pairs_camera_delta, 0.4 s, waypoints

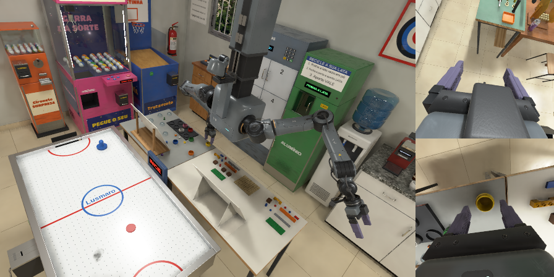R 10 17 2102, -13 79 59, 64 52 -56, 66. L 698 405 1068, 38 92 4, -73 33 -60, 94. Base. Camera 1322, 13 -79 -60

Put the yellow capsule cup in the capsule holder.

R: position x=-4 y=+28 z=+19 rotation rx=-0.1 ry=+0.0 rz=+0.0 | base forward=+0 left=+0 turn_left=+0.0
